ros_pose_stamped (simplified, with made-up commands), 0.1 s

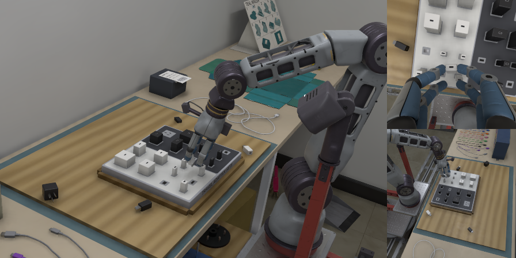R 602 143 117, 25 1 -97, 19 -98 3, 19, tips 18 -17 147, 18 18 146, -18 17 147, -18 -17 146. Base. Camera 108 1214 789, 39 -81 -45, -87 -48 11
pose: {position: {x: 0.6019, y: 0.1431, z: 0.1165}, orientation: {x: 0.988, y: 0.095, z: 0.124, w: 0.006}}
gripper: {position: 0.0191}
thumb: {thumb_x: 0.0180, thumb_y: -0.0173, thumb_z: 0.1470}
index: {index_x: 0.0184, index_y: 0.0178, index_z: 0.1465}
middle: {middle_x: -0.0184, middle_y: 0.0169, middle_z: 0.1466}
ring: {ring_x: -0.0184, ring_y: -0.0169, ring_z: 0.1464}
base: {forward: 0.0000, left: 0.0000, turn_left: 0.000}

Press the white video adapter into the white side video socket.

pose: {position: {x: 0.5846, y: 0.1638, z: 0.1037}, orientation: {x: 0.988, y: 0.020, z: 0.153, w: 0.010}}
gripper: {position: 0.0042}
thumb: {thumb_x: 0.0180, thumb_y: -0.0125, thumb_z: 0.1456}
index: {index_x: 0.0184, index_y: 0.0109, index_z: 0.1444}
middle: {middle_x: -0.0184, middle_y: 0.0171, middle_z: 0.1467}
ring: {ring_x: -0.0184, ring_y: -0.0170, ring_z: 0.1465}
base: {forward: 0.0000, left: -0.0001, turn_left: 0.000}
